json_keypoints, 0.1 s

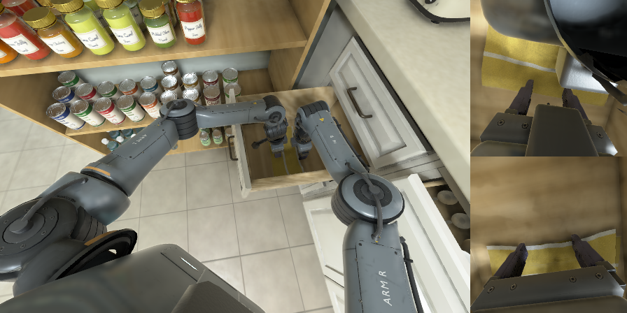R 633 -74 486, 16 -19 -97, -78 -63 0, 88. L 572 20 487, 16 -21 -96, -79 -62 0, 60. Base. Head 31 69. Camera 208 29 1179, 31 19 -93, 52 -85 0
{"right": {"points": [614.5, -51.0, 602.7, 675.1, -39.7, 486.5, 591.4, -107.7, 486.3]}, "left": {"points": [552.7, 44.5, 603.0, 540.9, -5.2, 487.3, 603.8, 44.2, 487.4]}, "base": [0.0, 0.0, 0.000], "head": [0.548, 1.201]}

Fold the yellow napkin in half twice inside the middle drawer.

{"right": {"points": [613.0, -48.3, 601.7, 668.7, -43.0, 485.4, 593.1, -100.2, 485.3]}, "left": {"points": [552.6, 46.9, 601.0, 533.5, -6.4, 485.3, 609.3, 49.0, 485.4]}, "base": [-0.1, 0.0, 0.000]}
